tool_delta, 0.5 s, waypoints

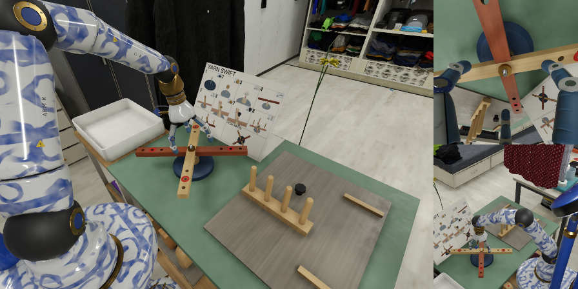R -108 466 613, 19 98 -5, 69 -10 71, 126, tips 0 -70 147, 62 36 147, -61 35 147. Base. Camera 1419, -2 63 78, 100 4 0

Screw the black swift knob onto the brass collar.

R438550480503504490467t500512500i483491500m518489500 B500500500
